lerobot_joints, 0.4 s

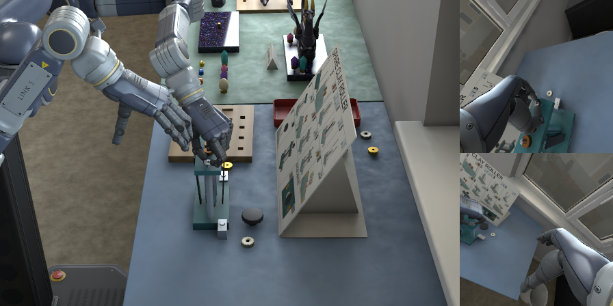R joints 93 93 -40 90 95 -103 1, 361 -471 386, 0 0 -100, 100 0 0, 96, tips 15 -12 123, 21 106 124, 4 106 125, -13 107 122, -28 104 102. L joints -14 91 -90 75 61 -63 51, 444 -239 169, 4 -2 -100, -71 70 -4, 6, tips 17 -31 107, 18 -60 109, 6 -44 64, -10 -42 58, -21 -41 52. Torso joints 544. Base. Camera 531 -1569 1100, -3 83 -56, 100 1 -3
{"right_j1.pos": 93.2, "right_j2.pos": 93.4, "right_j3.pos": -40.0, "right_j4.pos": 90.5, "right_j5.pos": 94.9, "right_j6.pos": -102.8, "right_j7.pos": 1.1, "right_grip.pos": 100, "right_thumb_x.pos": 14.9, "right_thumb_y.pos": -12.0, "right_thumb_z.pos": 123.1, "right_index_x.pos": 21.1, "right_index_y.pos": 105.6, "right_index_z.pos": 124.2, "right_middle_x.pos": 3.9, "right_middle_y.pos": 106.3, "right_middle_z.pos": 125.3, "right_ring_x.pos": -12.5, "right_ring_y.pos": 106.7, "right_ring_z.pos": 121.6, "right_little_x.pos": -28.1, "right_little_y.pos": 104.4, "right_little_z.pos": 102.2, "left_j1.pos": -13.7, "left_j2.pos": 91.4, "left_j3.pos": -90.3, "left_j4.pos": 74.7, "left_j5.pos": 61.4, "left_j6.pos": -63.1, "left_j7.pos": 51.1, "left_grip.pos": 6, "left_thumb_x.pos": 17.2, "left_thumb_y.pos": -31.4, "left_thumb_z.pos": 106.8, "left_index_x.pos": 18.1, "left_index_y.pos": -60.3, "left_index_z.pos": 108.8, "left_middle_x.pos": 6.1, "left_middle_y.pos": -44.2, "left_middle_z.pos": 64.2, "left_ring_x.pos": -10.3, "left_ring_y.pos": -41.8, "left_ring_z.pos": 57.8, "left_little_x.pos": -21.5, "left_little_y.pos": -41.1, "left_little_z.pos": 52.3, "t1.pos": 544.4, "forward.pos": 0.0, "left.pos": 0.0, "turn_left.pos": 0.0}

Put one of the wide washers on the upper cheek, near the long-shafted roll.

{"right_j1.pos": 93.2, "right_j2.pos": 93.4, "right_j3.pos": -40.0, "right_j4.pos": 90.5, "right_j5.pos": 94.9, "right_j6.pos": -102.8, "right_j7.pos": 1.1, "right_grip.pos": 100, "right_thumb_x.pos": 14.9, "right_thumb_y.pos": -12.0, "right_thumb_z.pos": 123.1, "right_index_x.pos": 21.1, "right_index_y.pos": 105.6, "right_index_z.pos": 124.3, "right_middle_x.pos": 3.9, "right_middle_y.pos": 106.3, "right_middle_z.pos": 125.3, "right_ring_x.pos": -12.6, "right_ring_y.pos": 106.7, "right_ring_z.pos": 121.6, "right_little_x.pos": -28.2, "right_little_y.pos": 104.3, "right_little_z.pos": 102.2, "left_j1.pos": -13.7, "left_j2.pos": 90.4, "left_j3.pos": -90.8, "left_j4.pos": 74.7, "left_j5.pos": 60.4, "left_j6.pos": -62.4, "left_j7.pos": 51.4, "left_grip.pos": 0, "left_thumb_x.pos": 16.9, "left_thumb_y.pos": -34.3, "left_thumb_z.pos": 104.8, "left_index_x.pos": 19.1, "left_index_y.pos": -54.6, "left_index_z.pos": 106.3, "left_middle_x.pos": 6.1, "left_middle_y.pos": -44.3, "left_middle_z.pos": 64.2, "left_ring_x.pos": -10.4, "left_ring_y.pos": -42.0, "left_ring_z.pos": 57.7, "left_little_x.pos": -20.7, "left_little_y.pos": -40.2, "left_little_z.pos": 52.7, "t1.pos": 544.4, "forward.pos": 0.0, "left.pos": 0.0, "turn_left.pos": 0.0}
